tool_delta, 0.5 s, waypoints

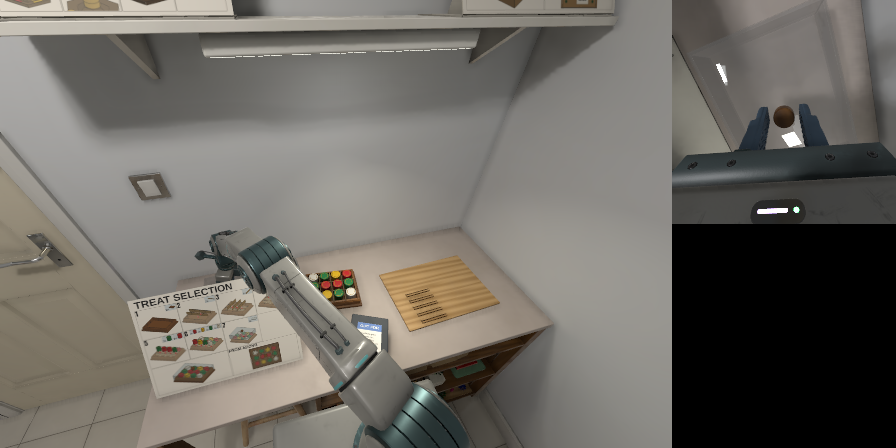R -395 792 590, -18 98 0, -3 -1 100, 35. Base. Head -14 40. Camera 856, 0 64 77, 100 0 0

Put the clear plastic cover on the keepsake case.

R503501476500500500465 B500500500
